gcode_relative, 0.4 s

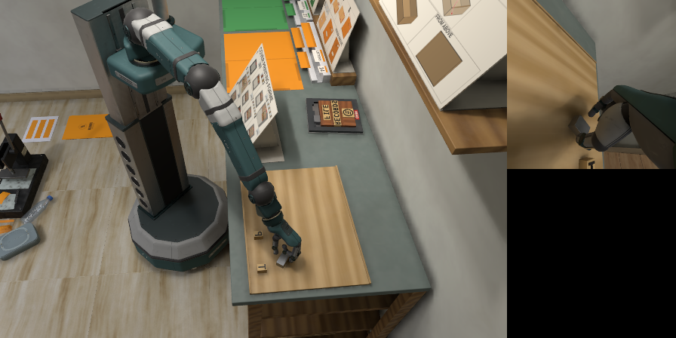R 773 -152 47, 4 -29 -96, 99 16 0, 23, tips 15 20 124, 15 74 125, 6 43 74. Base. Camera 1058 -658 1172, -40 49 -77, 77 63 0

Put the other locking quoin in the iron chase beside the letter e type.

G91 G1 X1.2 Y-2.0 Z-12.4 A-0.3 B-0.3 C-0.1 S23.3
